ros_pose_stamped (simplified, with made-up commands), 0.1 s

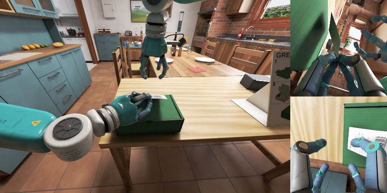R 533 -2 966, 22 3 -98, -77 63 -15, 66, tips 0 -40 123, 40 0 123, 0 40 123, -39 0 123. L 428 13 911, 76 -64 -10, 61 66 43, 0, tips 0 6 123, 7 0 124, 0 -7 123, -6 0 124. Base. Head 3 35. Camera 164 5 1103, 82 5 -57, 6 -100 0
right_pose: {position: {x: 0.5334, y: -0.0020, z: 0.9658}, orientation: {x: -0.431, y: 0.895, z: -0.034, w: 0.106}}
right_gripper: {position: 0.0658}
right_thumb: {thumb_x: 0.0000, thumb_y: -0.0396, thumb_z: 0.1229}
right_index: {index_x: 0.0397, index_y: 0.0000, index_z: 0.1233}
right_middle: {middle_x: 0.0000, middle_y: 0.0397, middle_z: 0.1231}
right_ring: {ring_x: -0.0393, ring_y: 0.0000, ring_z: 0.1234}
left_pose: {position: {x: 0.4278, y: 0.0129, z: 0.9111}, orientation: {x: 0.402, y: 0.623, z: -0.083, w: 0.666}}
left_gripper: {position: 0.0000}
left_thumb: {thumb_x: 0.0000, thumb_y: 0.0058, thumb_z: 0.1228}
left_index: {index_x: 0.0066, index_y: 0.0000, index_z: 0.1237}
left_middle: {middle_x: 0.0000, middle_y: -0.0075, middle_z: 0.1226}
left_ring: {ring_x: -0.0062, ring_y: 0.0000, ring_z: 0.1236}
base: {forward: 0.0000, left: 0.0000, turn_left: 0.000}
head: {pan: 0.057, tilt: 0.607}

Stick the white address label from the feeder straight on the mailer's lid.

right_pose: {position: {x: 0.5336, y: -0.0021, z: 0.9657}, orientation: {x: -0.431, y: 0.895, z: -0.034, w: 0.106}}
right_gripper: {position: 0.0660}
right_thumb: {thumb_x: 0.0000, thumb_y: -0.0398, thumb_z: 0.1228}
right_index: {index_x: 0.0395, index_y: 0.0000, index_z: 0.1236}
right_middle: {middle_x: 0.0000, middle_y: 0.0392, middle_z: 0.1230}
right_ring: {ring_x: -0.0393, ring_y: 0.0000, ring_z: 0.1225}
left_pose: {position: {x: 0.4277, y: 0.0129, z: 0.9107}, orientation: {x: 0.399, y: 0.623, z: -0.084, w: 0.667}}
left_thumb: {thumb_x: 0.0000, thumb_y: -0.0090, thumb_z: 0.1129}
left_index: {index_x: -0.0084, index_y: 0.0000, index_z: 0.1147}
left_middle: {middle_x: 0.0010, middle_y: 0.0037, middle_z: 0.1164}
left_ring: {ring_x: 0.0118, ring_y: 0.0000, ring_z: 0.1125}
base: {forward: 0.0002, left: 0.0000, turn_left: 0.000}
head: {pan: 0.058, tilt: 0.606}
